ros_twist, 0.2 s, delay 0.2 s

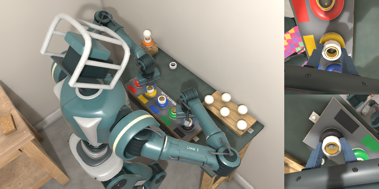R 348 -184 70, -1 -1 -100, -79 61 0, 39. L 347 92 71, 0 0 -100, 94 -33 0, 39. Base. Camera -130 -609 1195, 30 50 -81, 76 -64 -11

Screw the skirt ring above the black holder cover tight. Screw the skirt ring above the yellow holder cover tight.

right_twist: {linear: {x: -0.001, y: 0.001, z: 0.005}, angular: {x: 0.02, y: 0.01, z: -2.21}}
right_gripper: {position: 0.031}
left_twist: {linear: {x: 0.000, y: 0.000, z: 0.000}, angular: {x: 0.00, y: -0.03, z: -2.22}}
left_gripper: {position: 0.031}
cmd_vel: {linear: {x: 0.000, y: 0.000}, angular: {z: 0.00}}
